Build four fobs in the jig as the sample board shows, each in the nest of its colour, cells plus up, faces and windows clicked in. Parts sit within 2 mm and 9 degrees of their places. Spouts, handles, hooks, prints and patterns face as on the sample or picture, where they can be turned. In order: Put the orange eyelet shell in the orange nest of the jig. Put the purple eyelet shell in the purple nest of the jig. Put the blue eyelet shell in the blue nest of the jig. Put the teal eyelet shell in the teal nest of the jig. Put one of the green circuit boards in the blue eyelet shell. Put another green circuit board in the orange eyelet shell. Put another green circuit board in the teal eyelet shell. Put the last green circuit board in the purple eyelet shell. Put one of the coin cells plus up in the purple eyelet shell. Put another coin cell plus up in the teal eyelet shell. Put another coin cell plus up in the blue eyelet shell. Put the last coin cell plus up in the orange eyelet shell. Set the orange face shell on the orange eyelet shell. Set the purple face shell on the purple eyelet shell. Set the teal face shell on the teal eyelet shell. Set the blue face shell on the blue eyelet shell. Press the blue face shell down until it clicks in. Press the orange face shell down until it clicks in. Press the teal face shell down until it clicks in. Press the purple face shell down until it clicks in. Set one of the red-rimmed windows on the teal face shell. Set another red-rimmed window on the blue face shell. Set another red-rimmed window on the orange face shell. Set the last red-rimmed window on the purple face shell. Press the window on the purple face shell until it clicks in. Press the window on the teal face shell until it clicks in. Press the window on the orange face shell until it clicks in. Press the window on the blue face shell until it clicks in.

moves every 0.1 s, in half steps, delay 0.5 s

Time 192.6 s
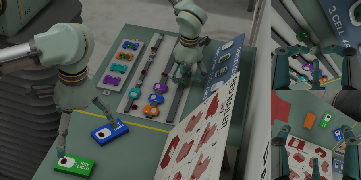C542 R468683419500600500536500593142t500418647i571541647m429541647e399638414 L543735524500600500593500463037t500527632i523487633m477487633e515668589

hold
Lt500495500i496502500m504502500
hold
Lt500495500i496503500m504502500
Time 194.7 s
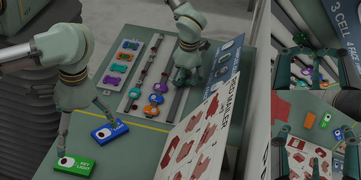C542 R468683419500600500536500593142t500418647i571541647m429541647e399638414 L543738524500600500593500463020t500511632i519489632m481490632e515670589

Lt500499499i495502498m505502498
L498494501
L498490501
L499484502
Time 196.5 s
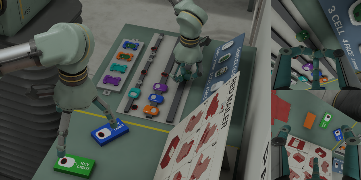C542 R468683419500600500536500593142t500418647i571541647m429541647e399638414 L543734524500600500593500463013t500505631i517491632m483491632e515667589

L499504502
hold
hold
hold
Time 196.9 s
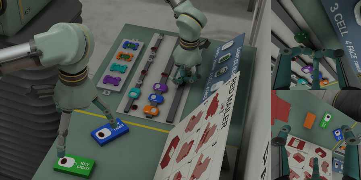C542 R468683419500600500536500593142t500418647i571541647m429541647e399638414 L543737524500600500593500463013t500505631i517491632m483491632e515669589

Lm503501499
Lt500505501i499500499m501500499
Lt500514502i503498500m497498500
Lt500519502i505497501m495496501
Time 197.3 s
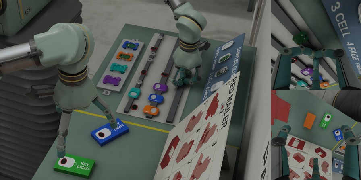C542 R468683419500600500536500593142t500418647i571541647m429541647e399638414 L543738524500600500593500463013t500505631i517491632m483491632e515670588

Lt500518502i505496501m494496501
Lm496498501
Lt500504500
hold
Lt500499499i501500500
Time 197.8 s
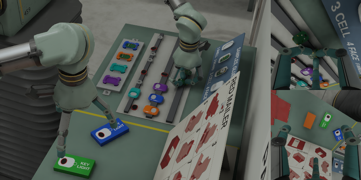C542 R468683419500600500536500593142t500418647i571541647m429541647e399638414 L543738524500600500593500463024t500517632i519489632m481489632e515670588

Lt500499500
hold
Lm500499500
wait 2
Lt500495500i496502500m504502500
hold
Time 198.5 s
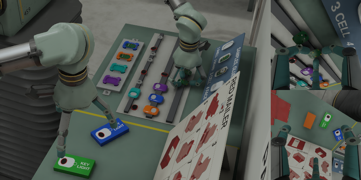C542 R468683419500600500536500593142t500418647i571541647m429541647e399638414 L543738524500600500593500463036t500526633i523487632m478487632e515670588

Lt500495500i496502500m504503500
Lt500497500i496503500m504503500
Lt500497500i498501500m501501500
Lt500501500i499500500
Lt500500498i497502498m504502498
Lt500500498i496502497
L499496502m504502498
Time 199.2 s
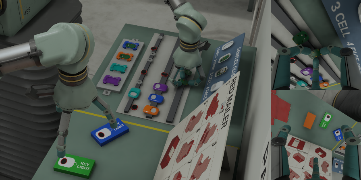C542 R468683419500600500536500593142t500418647i571541647m429541647e399638414 L543738524500600500593500463027t500521633i519489633m481489632e515670588

L499494502i496501498
L499488502
L499482502
L499478502
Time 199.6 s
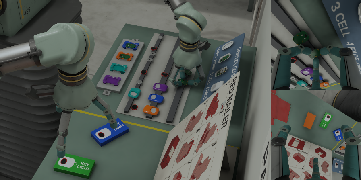C542 R468683419500600500536500593142t500418647i571541647m429541647e399638414 L543738524500600500593500463026t500520632i519490633m481490633e515670588

L499476502
L499480502
L499486502
hold
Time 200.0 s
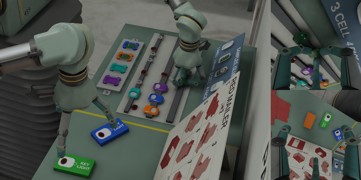C542 R468683419500600500536500593142t500418647i571541647m429541647e399638414 L543737524500600500593500463026t500520632i519490632m481491633e515669589

hold
hold
L481490508e500506508
L462482514
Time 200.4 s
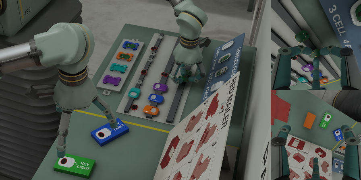C542 R468683419500600500536500593142t500418647i571541647m429541647e399638414 L543734524500600500593500463026t500520632i519490632m481491633e515667589

L428482524500498500500
L400484535500496500500
L373490543500494500500
L360494547500494500500
L354498549501492502500
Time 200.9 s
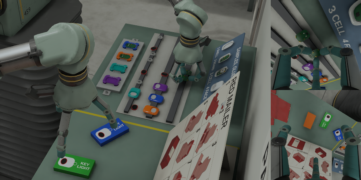C542 R468683419500600500536500593142t500418647i571541647m429541647e399638414 L541733525500600500593500463026t500520632i519490632m481491633e515667591

L354500549501492502500
L360502547501494502500
L371506544501494502500e493536512
L399512533
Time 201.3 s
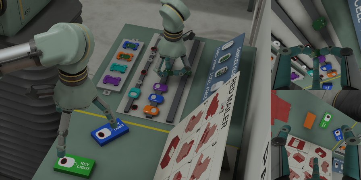C542 R468683419500600500536500593142t500418647i571541647m429541647e399638414 L525731530501600500594499465026t500520632i519490632m481491633e516668602

L428518524
L460520514500498500500
L483520507
L495516504
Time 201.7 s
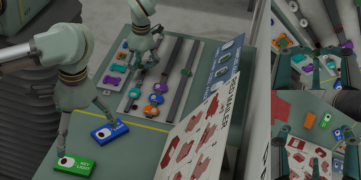C542 R468683419500600500536500593142t500418647i571541647m429541647e399638414 L500731538501600500595499469026t500520632i519490632m481491633e516672607

L499510502
L499504502
hold
hold
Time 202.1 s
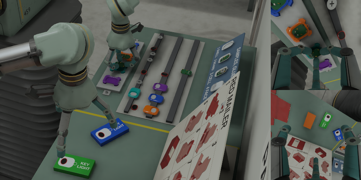C542 R468683419500600500536500593142t500418647i571541647m429541647e399638414 L488735542501600500596500471026t500520632i519490632m481491633e515677607

hold
L500496500t500499500
L500494500500502500500
Lm505501497
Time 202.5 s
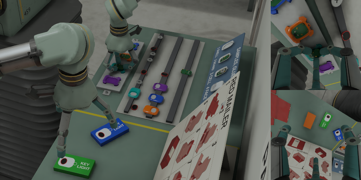C542 R468683419500600500536500593142t500418647i571541647m429541647e399638414 L488737542500600500596500471026t500520632i519490632m481491633e514678607

hold
L498500501
L498502501
hold
hold
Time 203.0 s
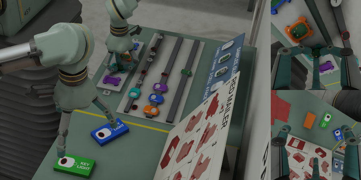C542 R468683419500600500536500593142t500418647i571541647m429541647e399638414 L488736542500600500596500471026t500520632i519490632m481491633e514678607

hold
Li497501499m503501499
Lt500499500i499500500m501500500
Lt500501500i501500500m499500500
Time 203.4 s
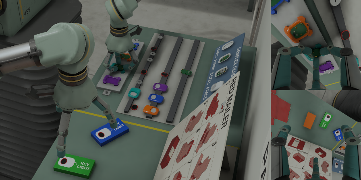C542 R468683419500600500536500593142t500418647i571541647m429541647e399638414 L488737542500600500596500470026t500520632i519490632m481491632e514678606

Lt500503500i502499500m498499500
Lt500504500i503498500m497498500
Lt500505500i504497500m496497500
hold
hold
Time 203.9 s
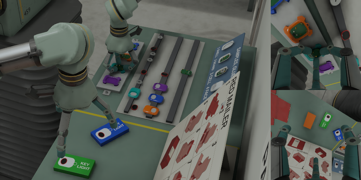C542 R468683419500600500536500593142t500418647i571541647m429541647e399638414 L488737542500600500596500470026t500520632i519490633m481490633e514678606

hold
hold
hold
L499494502
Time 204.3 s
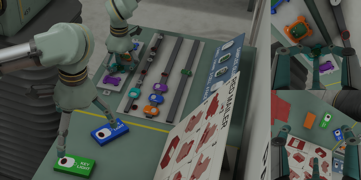C542 R468683419500600500536500593142t500418647i571541647m429541647e399638414 L488737542500600500596500470035t500526632i523488633m478488632e514678606

L499490502
L499484502
L503480503m500499500
L517476501i500499500
L537476499498502501500
L572480497
L603484496500504500500
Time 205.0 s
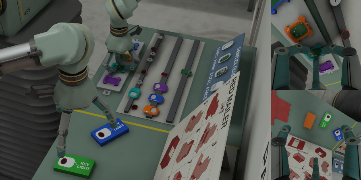C542 R468683419500600500536500593142t500418647i571541647m429541647e399638414 L488736542500600500596500470037t500526632i524487633m477488632e514678606

L632488493500506500500
L646490491500506500500
L654494491500506500500
L655496493499506498500
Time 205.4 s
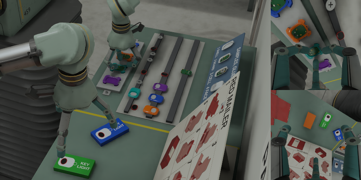C542 R468683419500600500536500593142t500418647i571541647m429541647e399638414 L492732541500600500595500470037t500526632i524487633m477487633e515674608

L648498492499506498500
L636502494499506498500
L605508495499504498500
L573514499499504498500
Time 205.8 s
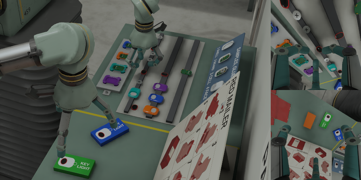C542 R468683419500600500536500593142t500418647i571541647m429541647e399638414 L515731539499600500594501467037t500526632i524487633m477487633e516669610

L537510499
L515504502
hold
L499498502
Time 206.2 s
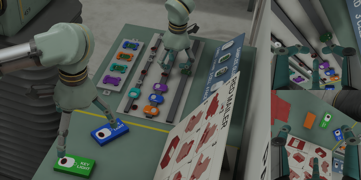C542 R468683419500600500536500593142t500418647i571541647m429541647e399638414 L540731538499600500593501464037t500526632i524487633m477487633e516666603

hold
L499500502
L499506502
L499514502
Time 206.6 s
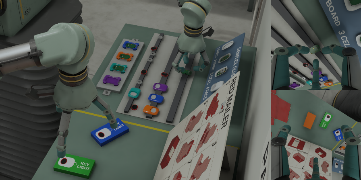C542 R468683419500600500536500593142t500418647i571541647m429541647e399638414 L548733537500600500593500463037t500526632i524487633m477487633e516666601

L499520502
L499520502
L498516501
L498512501
hold
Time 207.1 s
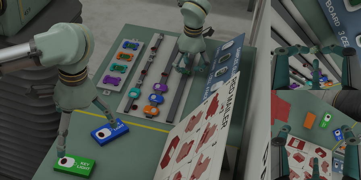C542 R468683419500600500536500593142t500418647i571541647m429541647e399638414 L548734537500600500593500463037t500526632i524487633m477487633e516667600

hold
hold
Lt500496500i496502500m503502500
Lt500495500m504502500
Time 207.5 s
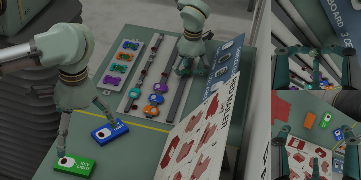C542 R468683419500600500536500593142t500418647i571541647m429541647e399638414 L548738537500600500593500463037t500526632i524487633m477487633e516669600

Li496502500m504502500
Lt500497500i496502500m504502500
Lt500498500i496502500m504503500
Lt500497500i498501500m501501500
Lt500497501i500500499m500499500
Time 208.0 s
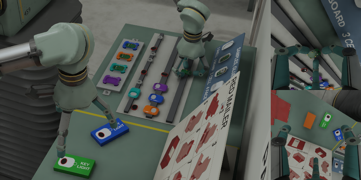C542 R468683419500600500536500593142t500418647i571541647m429541647e399638414 L548738537500600500593500463032t500523632i521488633m479488632e516670600

Lt500497500i500499499
Lt500497501m500499500
Lt500496500
Lt500496500
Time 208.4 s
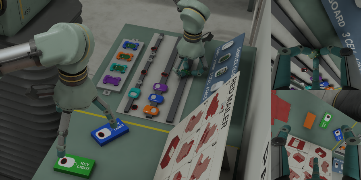C542 R468683419500600500536500593142t500418647i571541647m429541647e399638414 L548738537500600500593500463026t500520632i519489633m481490633e516670600

Lt500496500
Lt500500499i499501499m502501499
Lt500500498i497502498m504503497
Lt500499499i496503499m505503498
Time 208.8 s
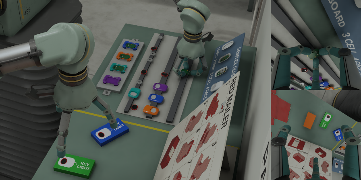C542 R468683419500600500536500593142t500418647i571541647m429541647e399638414 L548738537500600500593500463024t500517633i519489632m481489633e516670600

L499496502t500499499
L499492502
L499486502
L497480503i497501498
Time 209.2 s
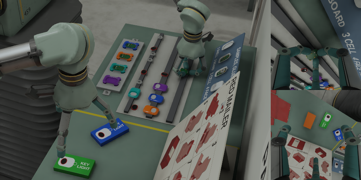C542 R468683419500600500536500593142t500418647i571541647m429541647e399638414 L548738537500600500593500463020t500514632i518489631m483490632e516670600

L497476503
L499476502
L499482502
hold
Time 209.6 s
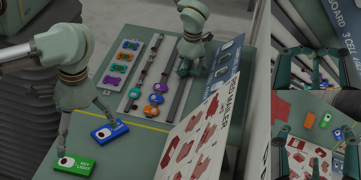C542 R468683419500600500536500593142t500418647i571541647m429541647e399638414 L548738537500600500593500463019t500514631i518490632m484491632e516669600

hold
Lt500499500
hold
L497496503
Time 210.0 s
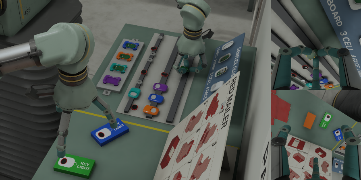C542 R468683419500600500536500593142t500418647i571541647m429541647e399638414 L547734537500600500593500463019t500514631i518490632m484491632e516667600

L490492501499510498500
L479486498499524498500
L461486495500550500500
L443488492500572500500
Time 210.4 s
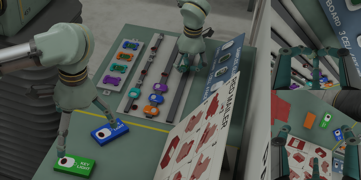C542 R468683419500600500536500593142t500418647i571541647m429541647e399638414 L547734537500600500593500463019t500514632i518490632m484491632e516667600

L428490491500592500500
L419492489500602500500
L417492488501608502500e500492500
L417494488501610502500e501488496
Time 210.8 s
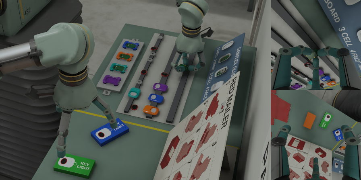C542 R468683419500600500536500593142t500418647i571541647m429541647e399638414 L543732536501600500584500446019t500514632i518490632m484491632e517666602

L415496488501610502500e501486489
L415498488500610500500e501484483
L414496486500608500500
L416496486500608500500
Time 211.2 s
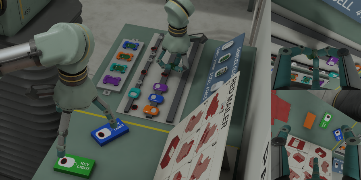C542 R468683419500600500536500593142t500418647i571541647m429541647e399638414 L532731534501600500546500411019t500514632i518490632m484491632e517663603

L417498488501608502500
L417498488501610502500
L415500488501610502500
L415500488500610500500
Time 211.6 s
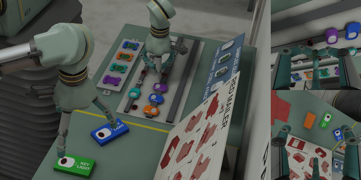C542 R468683419500600500536500593142t500418647i571541647m429541647e399639414 L517731532501600500481500402019t500514632i518490632m484491632e517660602

L415502488500608500500
L417504488500608500500
L421504489500604500500
L428506489500596500500
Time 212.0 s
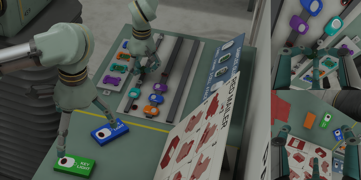C542 R468683419500600500536500593142t500418647i571541647m429541647e399639414 L503731529500600500425500434019t500514632i518490632m484491632e517656596

L443508492500574500500
L461510495501552502500
L479514498501528502500
L490518501
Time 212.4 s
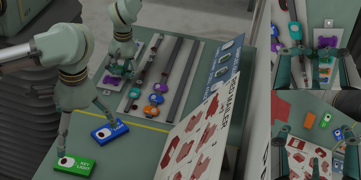C542 R468683419500600500536500593142t500418647i571541647m429541647e399639414 L488732527501600500400501493019t500514632i518490632m484491632e516652588

L497516503
L499512502
hold
hold
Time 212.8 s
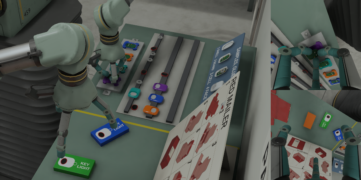C542 R468683419500600500536500593142t500418647i571541647m429541647e399639414 L480734525500600500405500530019t500514632i518490632m484491632e514651582

hold
L499496502500504500500
L497494505500506500500
hold
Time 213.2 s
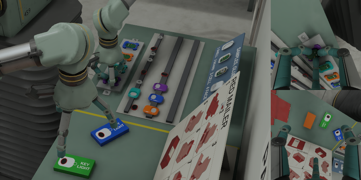C542 R468683419500600500536500593142t500418647i571541647m429541647e399639414 L480737525500600500405500531019t500514632i518490632m484491632e514653581

hold
L497500503
hold
hold
hold
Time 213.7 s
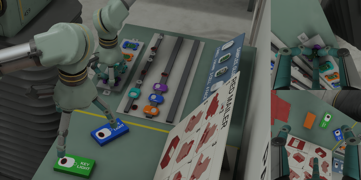C542 R468683419500600500536500593142t500418647i571541647m429541647e399639414 L480737526500600500406500533019t500514632i518490632m484491632e514653582

Li498501499
Li499500500m501500500
Lt500501500i501500500m499500500
Lt500503500i502499500m498499500
Lt500504500i503498500m496498500
Lt500509500i506496500m494497500
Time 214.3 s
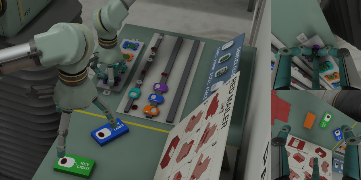C542 R468683419500600500536500593142t500418647i571541647m429541647e399639414 L480737526500600500406500534019t500514632i518490632m484491632e514653581

Lt500509500i504497500m496497500
Lt500507501i502499500
hold
hold
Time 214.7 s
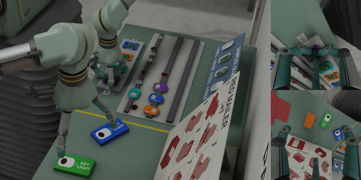C542 R468683419500600500536500593142t500418647i571541647m429541647e399639414 L480737526500600500406500534023t500516632i519490632m482490632e514653581

Lt500501500
L501494502
L501488502
L499474502
